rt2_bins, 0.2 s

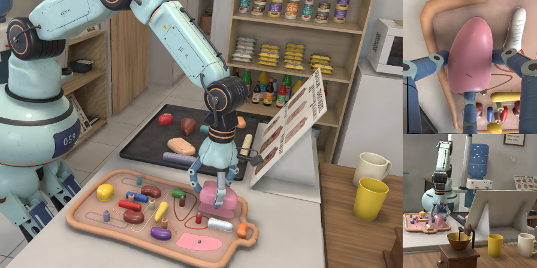R 561 -198 57, -1 1 -100, -60 -80 0, 58, tips 0 -37 147, 33 18 146, -32 19 147. Base. Camera 677 -970 582, -18 88 -43, 97 24 8

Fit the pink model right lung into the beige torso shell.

0 128 128 128 128 128 128 177 128 128 128 128 128 128 127 128 128 128 128 128
